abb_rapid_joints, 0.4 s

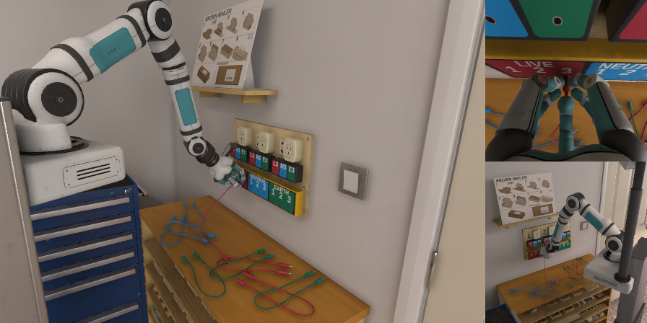R joints -1 51 110 -145 29 -51, 697 -57 198, 66 -27 -70, -74 -33 -58, 21, tips 0 -18 147, 18 -6 147, 10 14 146, 12 -17 94, -16 -5 146. Torso joints 942. Camera -250 -697 593, 81 53 -26, 55 -84 2
MoveAbsJ [-1.0,50.6,110.0,-144.7,28.6,-51.2], vmax, fine, tool0;
g_MoveTo 21.3;
Set_thumb [0.0,-18.1,146.8];
Set_index [17.7,-6.0,146.7];
Set_middle [9.6,13.6,145.9];
Set_ring [12.4,-17.1,93.6];
Set_little [-16.4,-5.0,146.5];
Set_torso [942.0];

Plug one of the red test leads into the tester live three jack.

MoveAbsJ [-1.2,50.5,110.7,-144.9,29.0,-50.7], vmax, fine, tool0;
g_MoveTo 21.0;
Set_thumb [0.0,-18.0,146.7];
Set_index [17.6,-6.0,146.7];
Set_middle [9.8,13.0,146.7];
Set_ring [12.4,-17.2,93.7];
Set_little [-15.7,-5.1,146.8];
